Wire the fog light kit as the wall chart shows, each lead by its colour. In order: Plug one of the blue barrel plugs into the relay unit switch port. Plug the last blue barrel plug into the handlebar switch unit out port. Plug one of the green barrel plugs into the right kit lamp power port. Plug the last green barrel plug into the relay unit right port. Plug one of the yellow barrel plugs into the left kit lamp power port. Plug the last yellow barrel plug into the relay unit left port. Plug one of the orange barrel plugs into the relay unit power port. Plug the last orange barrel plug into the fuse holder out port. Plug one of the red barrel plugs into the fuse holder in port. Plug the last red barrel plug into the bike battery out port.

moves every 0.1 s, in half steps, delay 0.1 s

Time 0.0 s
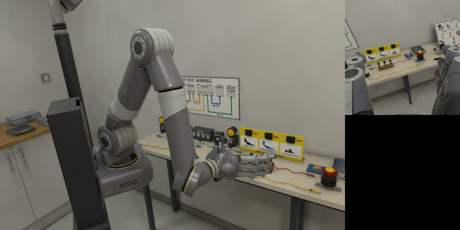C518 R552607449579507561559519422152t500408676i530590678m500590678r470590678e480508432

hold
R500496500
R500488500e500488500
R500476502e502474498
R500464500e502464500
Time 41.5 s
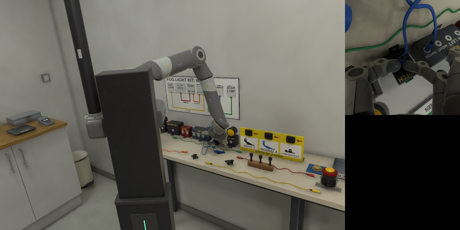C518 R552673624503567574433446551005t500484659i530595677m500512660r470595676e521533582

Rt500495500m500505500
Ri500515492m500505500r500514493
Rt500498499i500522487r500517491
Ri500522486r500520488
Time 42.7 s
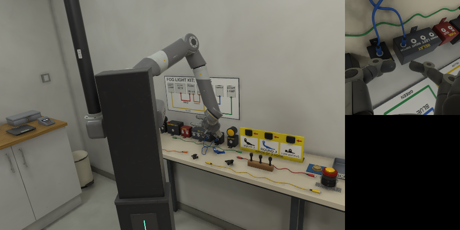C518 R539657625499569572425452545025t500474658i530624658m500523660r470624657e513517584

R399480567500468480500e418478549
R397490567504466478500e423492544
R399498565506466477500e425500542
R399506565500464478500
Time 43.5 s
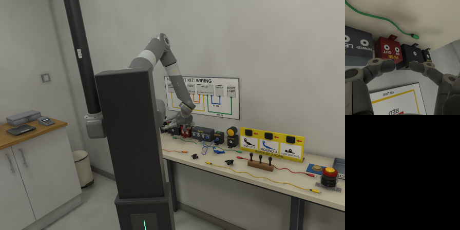C518 R494658654483575564402481496026t500474658i530625657m500523660r470625657e476512603

R437550541493478489500
R460546525497486492500
R477536516500492494500
R491520507
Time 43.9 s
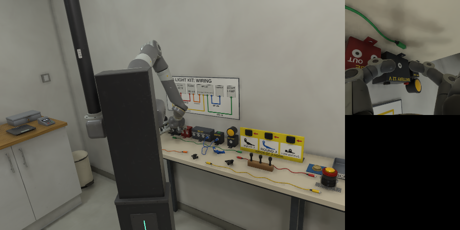C518 R481670663480579557402489481026t500474658i530625657m500523660r470625657e463522609

R496506502500500500500
hold
hold
R500510504
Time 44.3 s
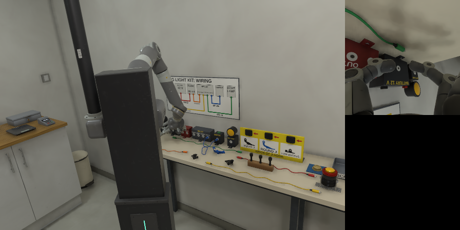C518 R481671663480579557402489481026t500474658i530625657m500523660r470625657e462523609

R499524508
R499530510
R499528510500502500500
R499528506
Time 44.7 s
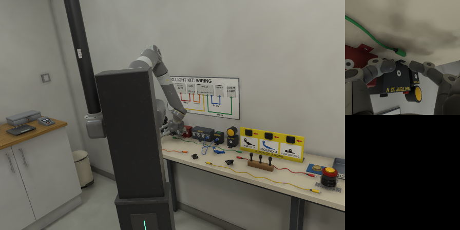C518 R481676665480579557402489482026t500474658i530625657m500523660r470625657e463527610

R500524504t500505500m500495500
R500518502
R500512502t500505500m500495500
Rt500504500m500495500
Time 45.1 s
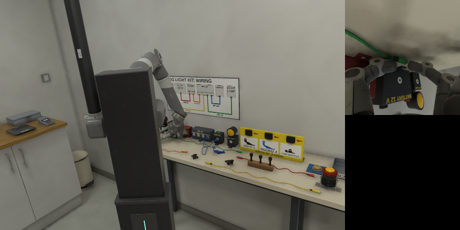C518 R481681666480580557402489482018t500478658i530625657m500519660r470625657e463532611

Rm500495500
Rt500501498i500499501m500495497r500499501
Ri500496503r500496503
Rt500503498i500495505m500495498r500495505
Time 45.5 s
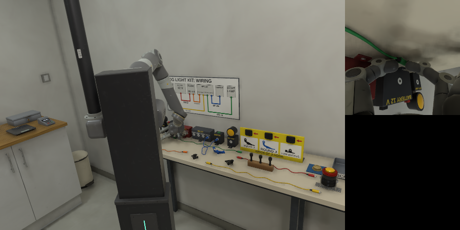C518 R481681666480579557402489482011t500480657i530623658m500514658r470623658e463533611

Rt500502499i500495504r500495504
Rt500502500i500496503r500496503
Rt500503499i500497502m500497499r500497502
Rt500504499i500497502m500495498r500498502
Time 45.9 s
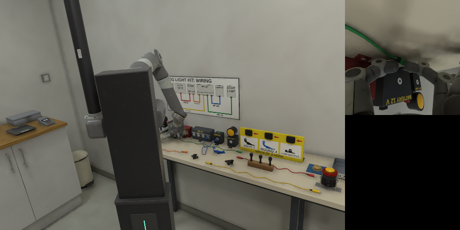C518 R481681666480579557402489482009t500481657i530619662m500513659r470618663e463533611

Ri500497503m500495498r500497502
Rt500504499i500496503m500494498r500497503
Rt500505498i500495503m500494498r500497502
Rt500506498i500496503m500493497r500497502
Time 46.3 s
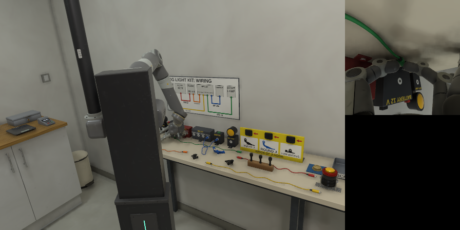C518 R481681666480579557402488482006t500482657i530617663m500511658r470616664e463533611

R500502500t500507497i500495503m500492496r500499500
Ri500495504m500491496r500498501
Rt500508496i500494504m500490495r500498502
Ri500494504m500489495r500497502
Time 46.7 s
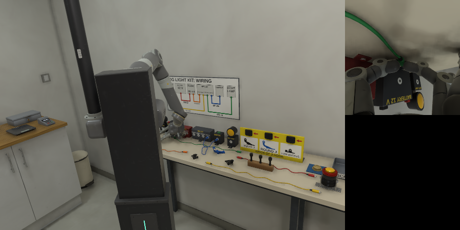C518 R480681666480579557402488482006t500483658i530616664m500511659r470612667e464533611

Rt500509495i500494504m500488494r500497502
Rt500509495i500493505m500488494
Rt500510495m500487493r500498501
Rt500510494m500486492r500497502
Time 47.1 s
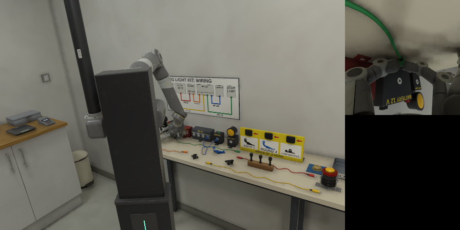C518 R480681666480579557402488482004t500483658i530614665m500511659r470609669e464533611

R502500502t500511494i500492505m500485492
R500484502
R500464500t500511493i500492505m500484490r500497501
R498440500t500512493i500494504m500483490r500497502e485446491
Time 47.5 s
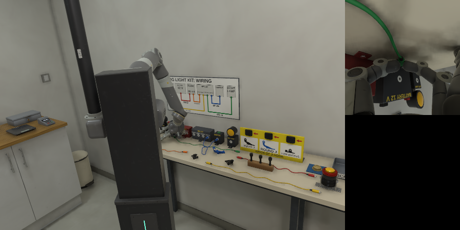C518 R480678666480580557402488482004t500483659i530608669m500511660r470607670e464531611

R498420498502500500500t500511493i500492504m500485491r500494503e483428485
R494400500t500509494i500492505m500487493r500492504
R492386501t500511493i500493504m500485491
R490378499502500500500t500512492i500495503m500483489r500495503
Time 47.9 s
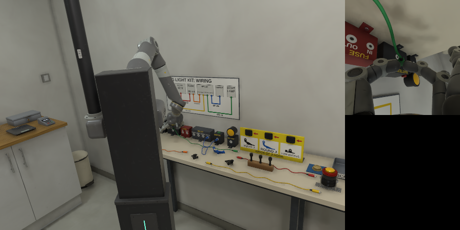C518 R480659666481579558402489482004t500483659i530600674m500511660r470599674e460516608

R486376497502500502500t500514491i500497501m500480487r500497502
R482374498502500502500t500515490m500479486r500498501
R480374498502500502500t500516490m500478486r500499500e476400434
R478376498502500502500m500477485r500501499
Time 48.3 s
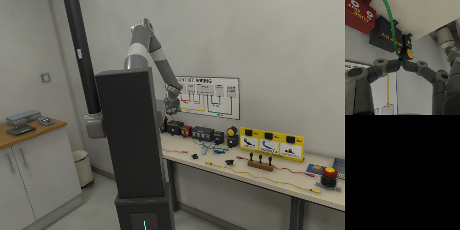C518 R476631665481578560402489483004t500483659i530596676m500511659r470595676e457492596

R474376496502502502500t500517489
R472376496502504504500t500518488m500476485r500501500
R471376494502508504500
R467376495502510504500i500499500m500476484r500498501
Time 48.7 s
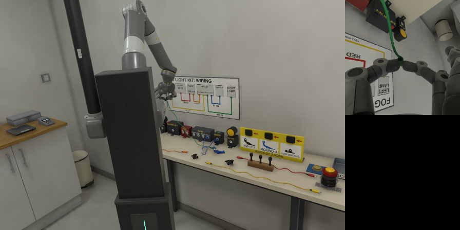C518 R470600664481576563402487486003t500483660i530596676m500510659r470597675e451467572

R467376493502510504500
R471378488502510504500
R479378484502512506500t500519486
R503392470500512506500
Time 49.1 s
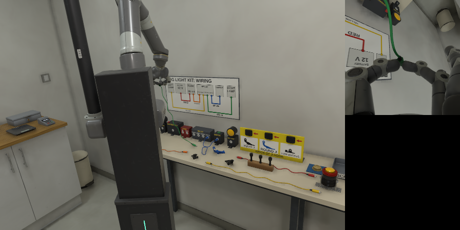C518 R464573661484573566401484494003t500483660i530595676m500509659r470595676e450454547

R534412455500512504500
R571452442500514504500
R595490434500514506500m500477485
R605512433499514506500
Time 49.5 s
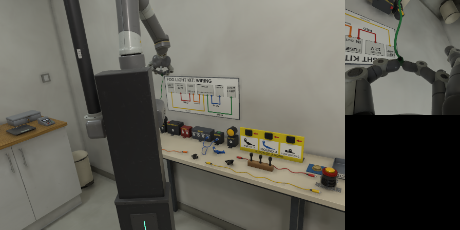C518 R474561650488572568402481503003t500483660i530595676m500510659r470595676e453450532

R607522433499514506500t500518487i500499501m500479487r500499500
R605528433498514504500m500478486
R603532433498514504500t500516489i500498501m500483490r500498501
R603538435497514506500t500512491i500497501m500488494r500498501
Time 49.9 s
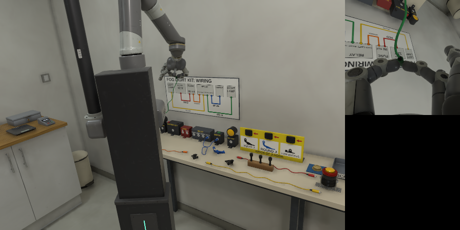C518 R500567633493572569404476515003t500483660i530594677m500510659r470593677e457450531

R603542437497514506500t500511492i500498501m500490495r500499501
R601546439496514504500i500501500m500490495
R599548440496514504500r500501499e534522569
R596554442497514506500t500510493r500501499
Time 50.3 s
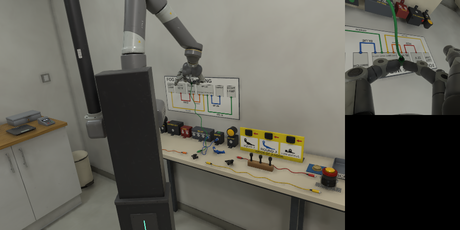C518 R523577619496574568407472525004t500484658i530594677m500511661r470593677e464454544

R594560444499514506500
R592570446499516506500t500509494m500487492
R588576451498514504500
R579586457498514504500m500485491r500501500
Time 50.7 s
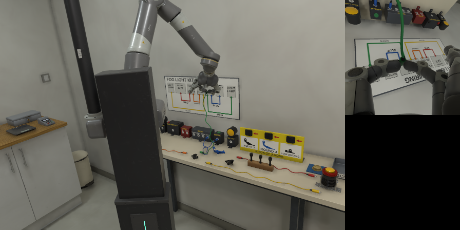C518 R541590608499574567411468534004t500484658i530594677m500512662r470593676e476461556

R571596464499514506500t500511494i500501499m500483489
R560604471499514506500t500512493m500480487
R550612478498514504500t500514491m500478484
R539618487500512502500t500515490m500475482
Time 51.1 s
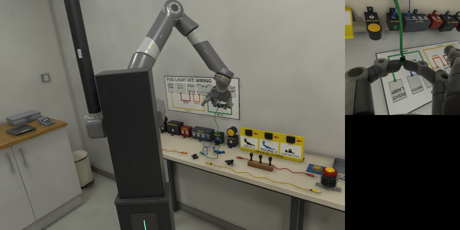C518 R556612601502575566417464543004t500484658i530594676m500512662r470595676e496477567

R532620495500512502500t500517489m500473480e569596532
R524622500500512504500e561600529
R518622504500512504500
R513622507500512502500
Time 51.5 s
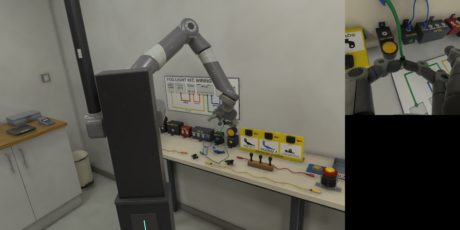C518 R564643600505575566423461550004t500485658i530595676m500512662r470594676e516505574

R509616509500510502500
R507602511500508500500
R505586512500508500500
R503566508500506500500
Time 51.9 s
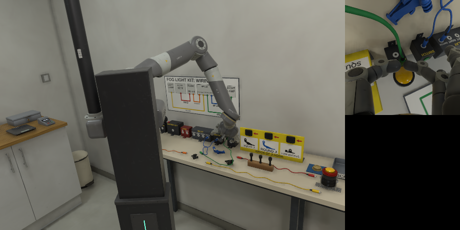C518 R566664602508574566426459554004t500484658i530595676m500512662r470594676e523521576

R500546506
R500522504
R500506502t500515491i500499501m500475481
Rt500513492m500477483r500499500
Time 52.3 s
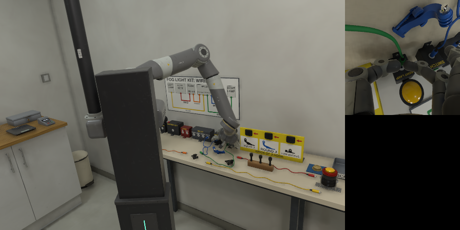C518 R566673603509574566427459555004t500484658i530595676m500512662r470594676e525531576

Rt500510494i500496502m500482487r500496501
Rt500508495i500497501m500486491r500497501
Ri500499500r500500501
Ri500501499r500502500
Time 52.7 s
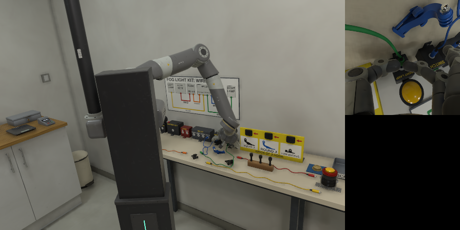C518 R566673603509574566427459556004t500483659i530592677m500511660r470592677e525531576

R500494498
R500480496e494484502
R499466490e492470501
R499450484e492454495
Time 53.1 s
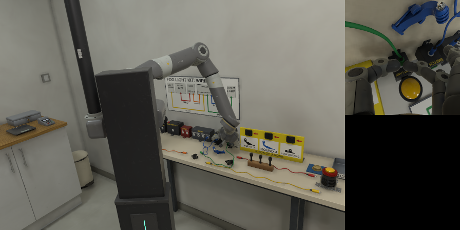C518 R566670602509574566428459556004t500483659i530593677m500511660r470593677e525529576

R498434474e491442489
R497420464t500510493i500502500m500485491r500501499e489432483
R492412456t500512492m500483489e486424477
R488408453t500513491m500481487e482420473
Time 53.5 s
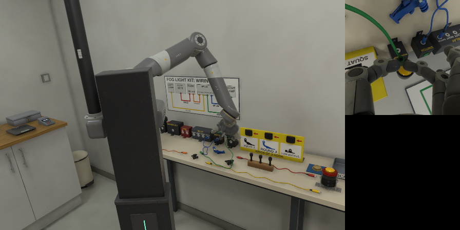C518 R565651594509574566428460556004t500484659i530595676m500511660r470594677e521512573

R484404455t500515490m500478485e476418472
R481404461t500517488m500476483e466416473
R477402468t500518488m500475482e458416473
R470400478e446414474
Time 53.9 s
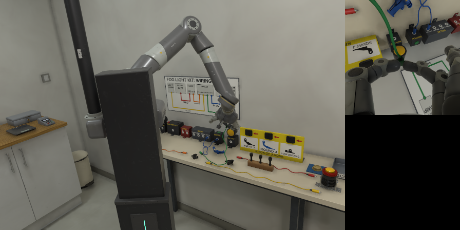C518 R562633586510574566428460556004t500483659i530595676m500511660r470594676e516497568

R467398491t500518487e436412473
R462400505e423414472
R459402519e415418471
R458406530e409424465
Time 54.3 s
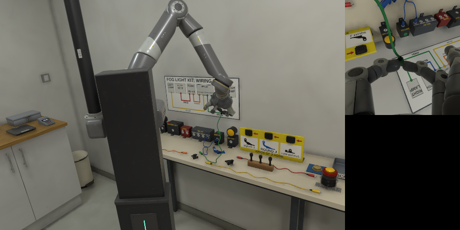C518 R553607585510574566427460556003t500483660i530595676m500510659r470594676e497473561

R457408536
R455412542i500499500m500476484
R456414548
R456416554m500477485
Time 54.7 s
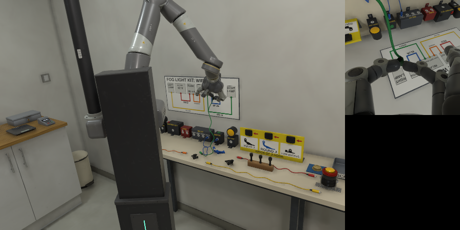C518 R543588594509574566428460556003t500483660i530594677m500510659r470594676e476458549

R457420558t500517488m500479487
R457424562t500513490i500498501m500484491r500498501
R457426566t500510493i500497501m500489495r500497501
R457428568t500511492i500499501r500498501
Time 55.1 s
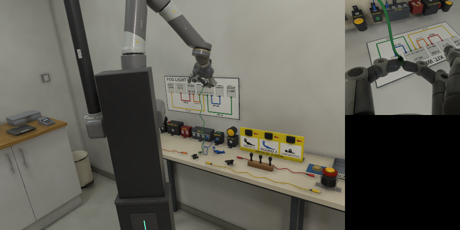C518 R535572606509575566428460556003t500483660i530593677m500510659r470594677e464452536

R458432572i500501500m500488494r500501500
R456436576i500502499m500487492
R454440578t500512492m500485491
R450446580502500502500t500511493m500486492
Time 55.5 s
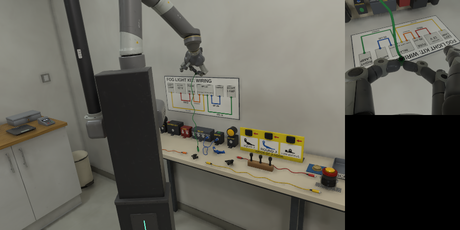C518 R524556625509575566427460556004t500484659i530594677m500511661r470594677e458450522

R449454583t500512491m500484490
R445466585t500514490m500481488
R441484583t500516489m500479486
R436510578t500517488m500477484
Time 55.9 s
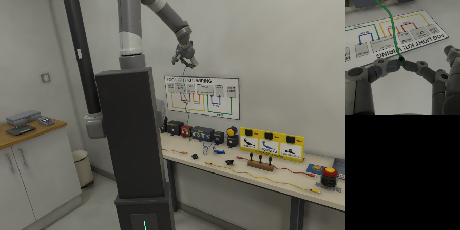C518 R511549643509574566428459556004t500484659i530594676m500511661r470594677e456450526

R439536567t500518487m500475483
R454566548
R470584531r500500499
R487586513
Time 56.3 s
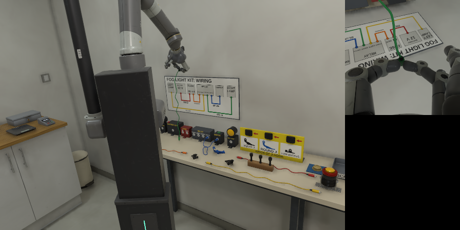C518 R501559655509574566428459556004t500484659i530594676m500511660r470594677e455451536

R498580500e524514546
R506574496e530516542
R511570493e522518544
R510562495e514518545
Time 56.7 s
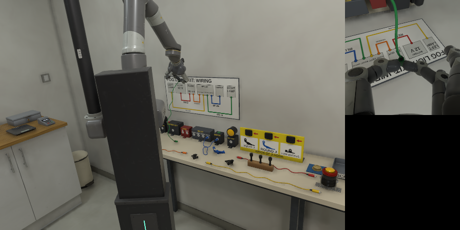C518 R501577656509574566428459556004t500484659i530594676m500511660r470594676e459455548

R508548495t500517487m500477484
R505532494t500514490i500498501m500482488r500498501
R504514496t500511492i500496502m500487492r500496502
Rt500510493i500498501m500488493r500498501
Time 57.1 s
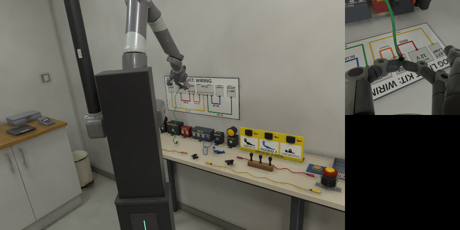C518 R502586655509574567428459555004t500484659i530592677m500511660r470592677e461459557

Ri500501500r500501500
Ri500502499
hold
hold
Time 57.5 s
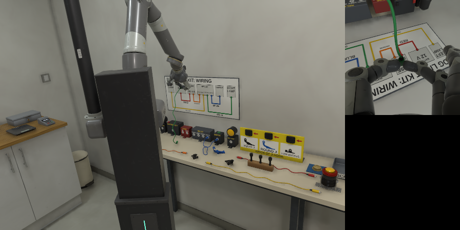C518 R502586655509574567428459555004t500484659i530593677m500511661r470593677e461459557

hold
hold
R511502491
R526508480
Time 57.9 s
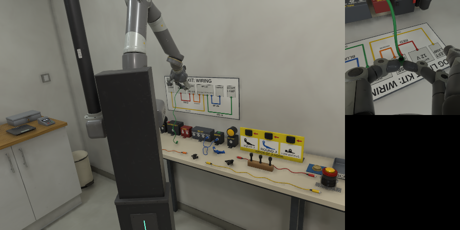C518 R502586655509574567428459555004t500484659i530593677m500511661r470593677e461459557

R541514466500498500500
R554522455500496500500
R563532441500492500500i500501499m500487492r500501500
R568542430500488500500t500512492m500484491
